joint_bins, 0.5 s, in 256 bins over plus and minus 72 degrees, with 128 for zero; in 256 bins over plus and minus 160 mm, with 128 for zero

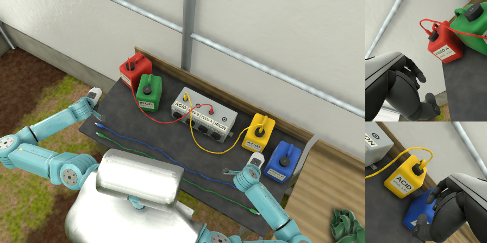R joints 54 57 -66 129 22 -83 67, 465 -245 1003, 15 -13 -98, 99 -2 15, 14, tips 17 27 106, 17 68 108, 6 44 74. L joints -41 69 30 125 25 -56 55, 393 495 986, 15 17 -97, -93 -31 -20, 15, tips 17 -26 107, 17 -68 108, 6 -43 74. Torso joints 380. Base. Camera -94 -188 2305, 40 21 -89, 50 -86 3

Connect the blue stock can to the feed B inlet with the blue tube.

117 126 108 118 102 126 114 38 128 128 128 128 128 128 128 128 128 153 136 72 123 96 118 130 38 128 128 128 128 128 128 128 128 128 129 128 128 128
